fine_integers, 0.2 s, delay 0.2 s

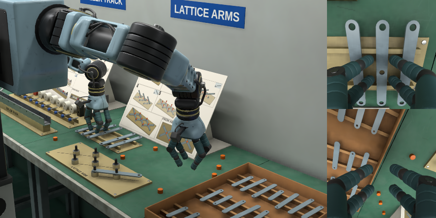R 326 -365 131, 13 6 -99, -38 93 1, 24, tips 18 -20 131, 19 20 131, -19 20 131, -19 -20 131. L 425 219 28, 0 0 -100, 0 100 0, 22, tips 19 19 131, 19 -19 131, -19 -19 131, -19 19 131. Base. Camera -491 -1167 662, 63 70 -32, 74 -67 1
32565,-36542,13090,-5783,29428,529,2408,1845,-2018,13104,1857,2010,13105,-1857,2001,13079,-1857,-1988,13071,42518,21876,2770,-59,-31392,-34,2230,1859,1904,13142,1857,-1947,13115,-1857,-1927,13146,-1857,1934,13118,0,0,0

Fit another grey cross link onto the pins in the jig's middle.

32576,-36532,13092,-5783,29429,532,2437,1861,-2049,13074,1857,2017,13100,-1857,2008,13074,-1857,-1993,13066,42527,21872,2781,-55,-31397,-26,0,1859,266,12633,1857,102,12405,-1857,259,12341,-1857,-153,12404,-12,2,0
